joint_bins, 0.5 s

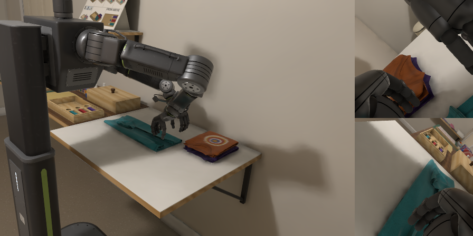R joints 78 64 -118 114 104 -30 -60, 363 -188 858, 0 0 -100, 1 100 0, 36, tips 13 15 105, 18 63 105, 3 64 106, -10 64 102, -23 66 92. L joints 66 -6 -94 54 96 -43 -41, 485 -184 857, 0 0 -100, 1 100 0, 36, tips 13 -15 104, 18 -64 105, 3 -64 105, -11 -64 102, -23 -65 92. Torso joints 787. Base. Camera -455 -1033 1385, 69 63 -35, 69 -72 7

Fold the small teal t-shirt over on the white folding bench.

118 124 131 119 137 132 114 127 128 127 128 128 130 128 128 129 127 128 130 128 128 130 128 122 122 129 115 129 128 119 127 128 129 128 128 127 128 128 127 128 128 126 128 128 126 128 128 128 128 128
